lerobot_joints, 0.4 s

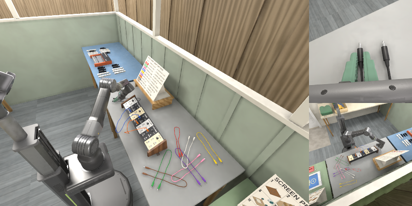R joints -50 71 41 46 86 64, 386 574 15, -67 31 -67, 42 91 0, 9. Torso joints 461. Base. Camera 164 -660 1012, 37 66 -65, 88 -47 2
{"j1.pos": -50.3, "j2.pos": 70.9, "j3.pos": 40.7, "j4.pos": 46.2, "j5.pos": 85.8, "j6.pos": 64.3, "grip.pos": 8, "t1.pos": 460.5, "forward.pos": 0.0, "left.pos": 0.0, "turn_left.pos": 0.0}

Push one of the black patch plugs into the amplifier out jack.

{"j1.pos": -49.9, "j2.pos": 67.1, "j3.pos": 42.1, "j4.pos": 45.7, "j5.pos": 87.0, "j6.pos": 60.1, "grip.pos": 0, "t1.pos": 460.5, "forward.pos": 0.1, "left.pos": 0.1, "turn_left.pos": 0.0}
